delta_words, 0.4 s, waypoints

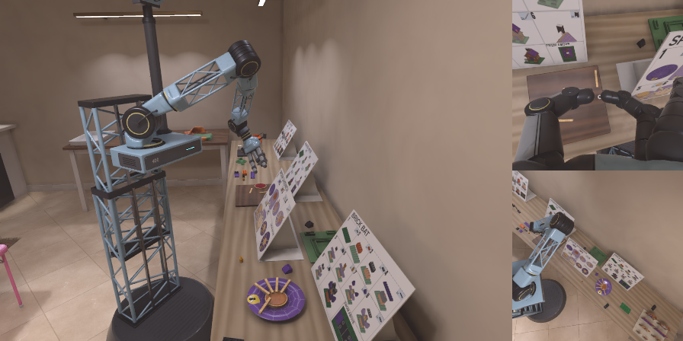R 39 554 1611, 53 83 -16, -18 -7 -98, 9, tips 0 -18 158, 30 124 157, 0 15 160, -30 124 157. Base. Camera 792, -1 34 94, 100 2 0

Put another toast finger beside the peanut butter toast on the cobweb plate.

R right 30 down 138 away 93 tipnear 1 ccw 11 tipleft 3 open 1t500499500i500500501m500500500r500500501
